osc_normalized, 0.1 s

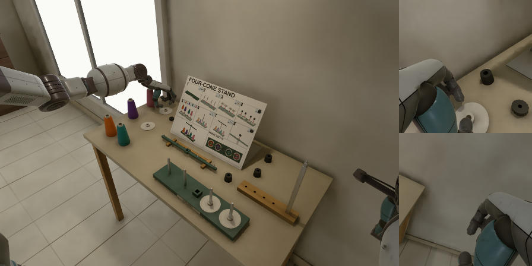R 776 -497 243, -1 -1 -100, 100 0 -1, 20, tips 24 30 133, 25 87 135, 9 54 93. L 802 590 31, 0 -20 -98, -100 1 0, 19, tips 24 -31 133, 25 -86 135, 9 -54 93. Base. Camera 204 -492 789, 49 62 -61, 79 -61 1

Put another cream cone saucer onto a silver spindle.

[0.000, 0.000, 0.000, 0.000, 0.000, 0.000, 0.65, 0.000, 0.000, 0.000, 0.000, 0.000, 0.000, 0.000, 0.000, 0.000, -0.001, 0.004, -0.035, 0.000, 0.000, 0.000, 0.77, 0.000, 0.007, 0.000, 0.000, 0.000, 0.000, 0.000, 0.000, 0.000, 0.000, 0.000, 0.000]
